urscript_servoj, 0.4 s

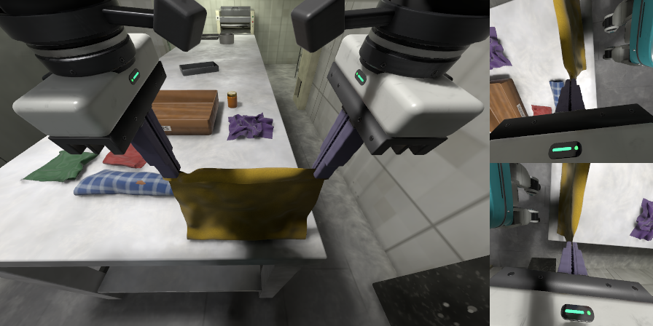R joints 124 39 -84 121 118 -98 -6, 337 -130 229, 17 0 -99, 99 0 17, 2. L joints 126 38 -85 120 118 -97 -6, 337 124 230, 17 0 -99, -99 0 -17, 2. Torso joints 396. Base. Head 0 45. Camera 151 0 427, 71 0 -71, 0 -100 0
servoj([2.1695, 0.6847, -1.4638, 2.1066, 2.0554, -1.7173, -0.0975]) # right
rq_move(250) # right
servoj([2.1954, 0.6656, -1.4900, 2.0977, 2.0636, -1.6970, -0.0968]) # left
rq_move(251) # left
set_torso([0.396])
set_base([0.000, 0.000, 0.0000])
set_head([-0.0010, 0.7835])

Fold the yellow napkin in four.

servoj([2.0995, 0.6821, -1.5071, 2.0772, 1.9559, -1.6855, -0.1474]) # right
rq_move(244) # right
servoj([2.1260, 0.6614, -1.5332, 2.0712, 1.9667, -1.6633, -0.1406]) # left
rq_move(244) # left
set_head([-0.0034, 0.7833])
